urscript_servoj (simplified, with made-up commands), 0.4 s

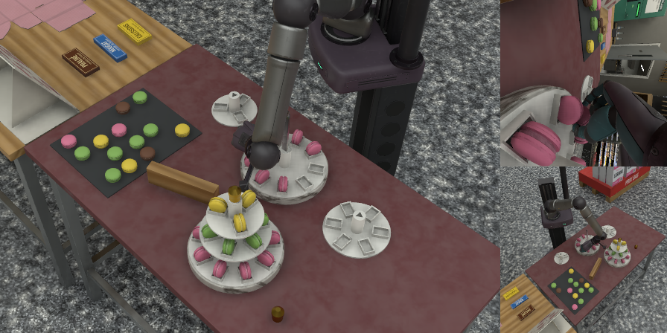R joints -45 63 6 85 143 -84 -77, 361 209 56, -53 -48 -70, 68 -73 -1, 23, tips 15 21 124, 15 73 125, 7 45 63, -10 42 56, -22 41 51. Torso joints 752. Base. Camera 665 1455 1439, -15 -64 -75, -98 22 1
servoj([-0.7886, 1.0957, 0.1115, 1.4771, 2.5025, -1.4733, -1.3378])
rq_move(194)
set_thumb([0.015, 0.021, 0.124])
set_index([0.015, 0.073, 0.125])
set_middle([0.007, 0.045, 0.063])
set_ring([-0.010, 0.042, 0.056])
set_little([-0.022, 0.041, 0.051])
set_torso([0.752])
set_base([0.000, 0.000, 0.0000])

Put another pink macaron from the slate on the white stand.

servoj([-0.7829, 1.0598, 0.1150, 1.4915, 2.4960, -1.4892, -1.3549])
rq_move(170)
set_thumb([0.015, 0.014, 0.124])
set_index([0.014, 0.079, 0.125])
set_middle([0.007, 0.044, 0.067])
set_ring([-0.010, 0.040, 0.059])
set_little([-0.021, 0.039, 0.053])
